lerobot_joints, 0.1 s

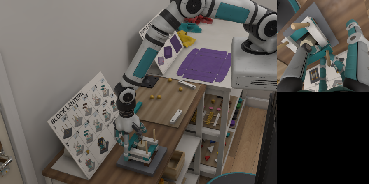R joints -31 61 86 0 33 42, 559 302 100, 0 0 -100, 98 -20 0, 27, tips 0 -22 147, 94 -31 143, 13 18 147, -13 17 147, -94 -30 143. Torso joints 865. Base. Camera 230 1394 1074, 21 -82 -54, -98 -22 -5
{"j1.pos": -31.1, "j2.pos": 60.9, "j3.pos": 86.0, "j4.pos": 0.1, "j5.pos": 33.2, "j6.pos": 42.3, "grip.pos": 17, "thumb_x.pos": 0.0, "thumb_y.pos": -21.9, "thumb_z.pos": 147.4, "index_x.pos": 94.1, "index_y.pos": -30.7, "index_z.pos": 142.6, "middle_x.pos": 12.6, "middle_y.pos": 17.6, "middle_z.pos": 147.0, "ring_x.pos": -12.5, "ring_y.pos": 17.4, "ring_z.pos": 146.9, "little_x.pos": -93.7, "little_y.pos": -30.1, "little_z.pos": 143.2, "t1.pos": 865.2, "forward.pos": 0.0, "left.pos": 0.0, "turn_left.pos": 0.0}

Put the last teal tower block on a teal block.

{"j1.pos": -31.1, "j2.pos": 60.7, "j3.pos": 86.0, "j4.pos": 0.1, "j5.pos": 33.3, "j6.pos": 42.3, "grip.pos": 20, "thumb_x.pos": 0.0, "thumb_y.pos": -23.5, "thumb_z.pos": 147.5, "index_x.pos": 101.1, "index_y.pos": -32.7, "index_z.pos": 138.1, "middle_x.pos": 13.8, "middle_y.pos": 19.2, "middle_z.pos": 147.1, "ring_x.pos": -13.7, "ring_y.pos": 19.0, "ring_z.pos": 147.0, "little_x.pos": -100.7, "little_y.pos": -32.6, "little_z.pos": 138.7, "t1.pos": 865.2, "forward.pos": -0.1, "left.pos": 0.0, "turn_left.pos": 0.0}
